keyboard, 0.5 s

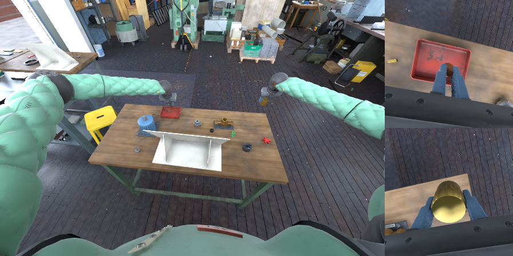R 506 610 779, 12 93 35, 99 -8 -11, 53. L -163 676 819, 4 93 37, 99 0 -10, 11. Head -3 49. Camera 1637, 0 76 65, 100 0 0

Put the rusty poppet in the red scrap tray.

R> x11 L> a10 f9 w4 q1 x10
